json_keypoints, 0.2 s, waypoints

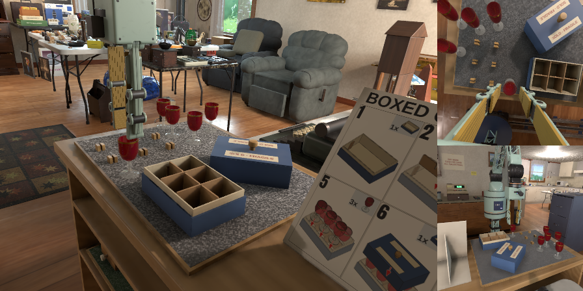R 787 -130 937, 1 -1 -100, -3 -100 0, 56. Base. Camera 514 -716 1169, 62 68 -40, 76 -65 7
{"arm": {"points": [786.4, -129.1, 1057.1, 788.1, -91.7, 937.0, 786.1, -167.7, 937.3]}, "base": [0.0, 0.0, 0.000]}

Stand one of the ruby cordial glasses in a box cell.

{"arm": {"points": [787.7, -129.9, 1056.7, 788.9, -91.8, 936.7, 786.2, -167.8, 936.6]}, "base": [0.0, -0.6, 0.000]}
